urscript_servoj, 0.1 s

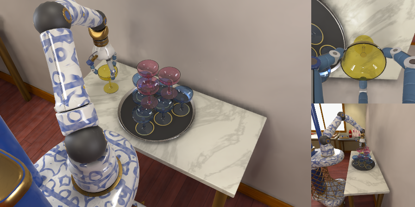R joints -51 41 -27 94 21 51 -45, 486 267 147, 1 -1 -100, 47 88 0, 79, tips 0 -47 147, 42 24 146, -41 24 146. Torso joints 520. Base. Camera -230 -405 1011, 56 34 -75, 49 -87 -3
servoj([-0.8952, 0.7081, -0.4651, 1.6329, 0.3702, 0.8883, -0.7863])
rq_move(113)
set_thumb([0.000, -0.047, 0.147])
set_index([0.042, 0.024, 0.146])
set_middle([-0.041, 0.024, 0.146])
set_torso([0.520])
set_base([0.000, 0.000, 0.0000])

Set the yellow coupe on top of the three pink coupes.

servoj([-0.8871, 0.6103, -0.4918, 1.6371, 0.3187, 0.9769, -0.7873])
rq_move(140)
set_thumb([0.000, -0.036, 0.145])
set_index([0.028, 0.016, 0.144])
set_middle([-0.027, 0.015, 0.144])
set_base([0.000, 0.000, 0.0001])
